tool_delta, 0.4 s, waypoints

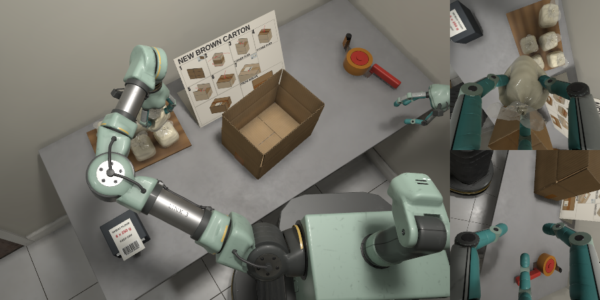R 604 1042 606, -64 77 9, -26 -32 91, 66, tips 0 -41 147, 36 21 147, -35 20 146. L -211 916 523, -13 99 2, -64 -10 76, 53, tips 0 35 147, 33 -20 146, -27 -16 146. Base. Camera 1252, 0 92 40, 100 0 0

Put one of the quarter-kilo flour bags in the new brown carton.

R500500500500500500501t500500500i500500500m500500500 L455474492500500565485t500491498i489508497m511506496 B500500500
